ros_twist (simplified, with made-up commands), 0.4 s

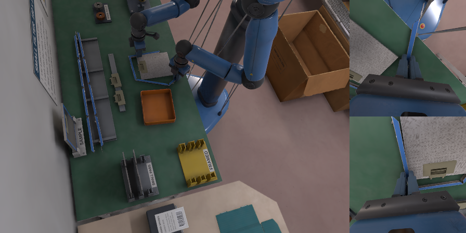R 368 -115 18, 0 0 -100, 7 100 0, 9. L 223 77 14, 1 0 -100, -46 89 0, 9. Base. Camera 600 696 1082, -24 -35 -90, -93 35 12

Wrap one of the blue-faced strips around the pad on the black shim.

right_twist: {linear: {x: -0.059, y: 0.018, z: 0.000}, angular: {x: 0.00, y: 0.00, z: -0.10}}
right_gripper: {position: 0.000}
left_twist: {linear: {x: -0.039, y: -0.041, z: 0.000}, angular: {x: 0.00, y: -0.01, z: 0.44}}
left_gripper: {position: 0.000}
cmd_vel: {linear: {x: 0.000, y: 0.000}, angular: {z: 0.000}}
